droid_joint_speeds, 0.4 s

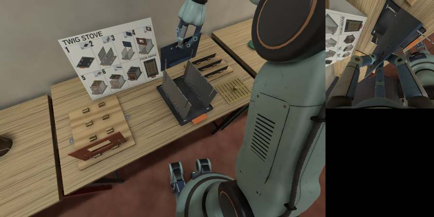R joints -1 21 70 14 85 157, 507 68 259, -11 24 -97, -92 -38 1, 0, tips 0 -9 146, 5 4 146, -5 4 146. Torso joints 197. Camera 41 202 615, 47 -6 -88, -12 -99 0

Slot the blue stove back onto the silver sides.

[0.02, 0.01, 0.07, 0.01, -0.09, 0.00, 0.71, 0.000, 0.000, 0.000, 0.000, 0.000, 0.000, 0.000, 0.000, 0.000, 0.000]
